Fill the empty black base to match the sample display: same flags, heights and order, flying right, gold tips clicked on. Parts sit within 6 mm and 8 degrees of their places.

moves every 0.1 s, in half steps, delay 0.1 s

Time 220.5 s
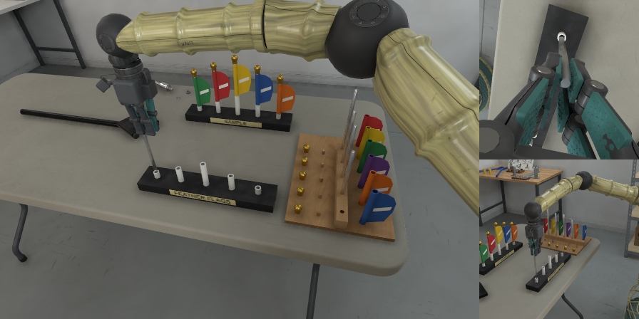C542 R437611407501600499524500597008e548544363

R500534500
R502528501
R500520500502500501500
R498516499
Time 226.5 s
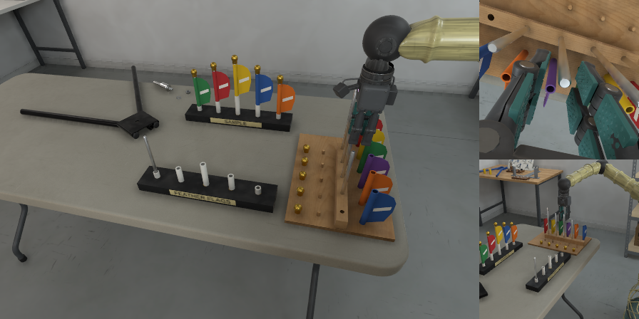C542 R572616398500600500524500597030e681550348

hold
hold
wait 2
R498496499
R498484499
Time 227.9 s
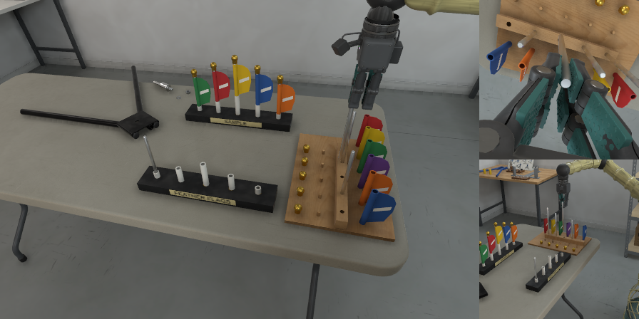C542 R566590398500600500524500597008e674538348

R398472501
R394484503
R392490502
R391498503
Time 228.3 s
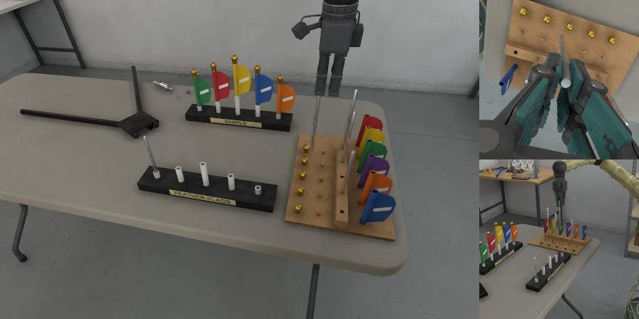C542 R545582399501600499524500597008e655527354

R391500503
R391504503
R392506502
R392510502
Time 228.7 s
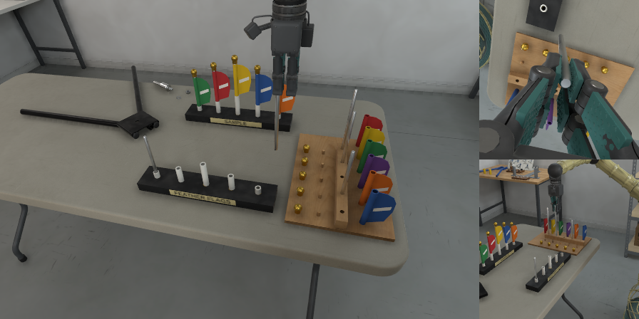C542 R521582400501600499524500597008e633521359

R394510503
R394510503
R391510503
R393512504
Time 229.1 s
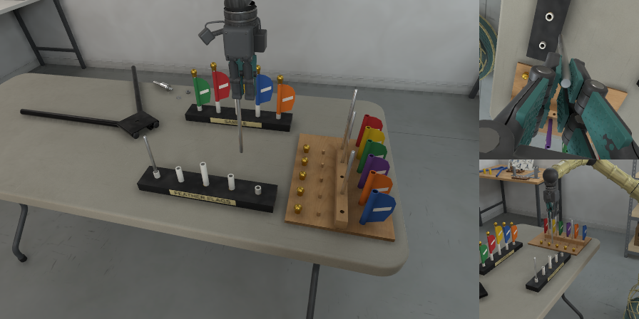C542 R499584400501600499524501597008e611520362

R394512503
R393512504
R393516504
R398524504
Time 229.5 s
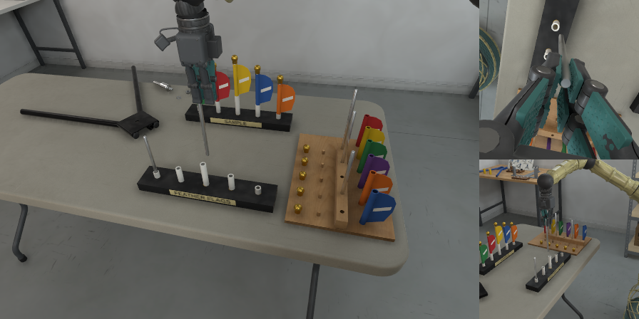C542 R475586401501600499524501597008e588522363

R408534502
R439540503
R472538502
R495522503
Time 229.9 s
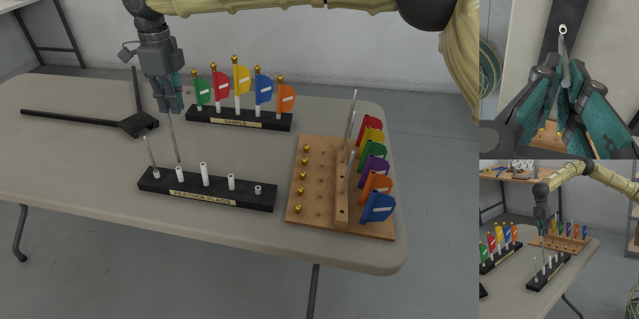C542 R457593401501600499524500597008e569527363

hold
R500500500
hold
hold
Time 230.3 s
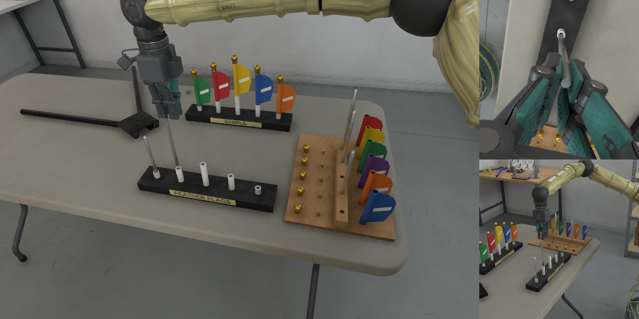C542 R456596402501600500524500597008e569529364

R500502500
R498510499
R498526499
R500540500
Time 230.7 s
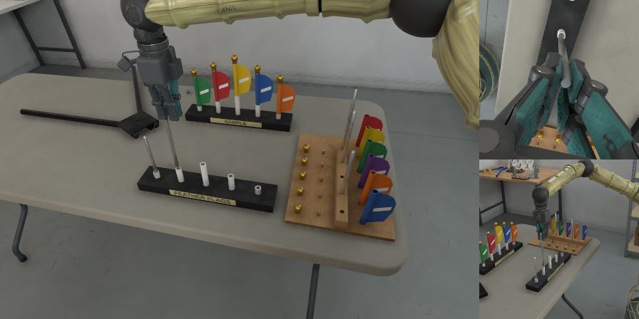C542 R456598402501600500524500597008e569529364

R500552500502500501500
R500558500
R501544498
R500524500500500500500
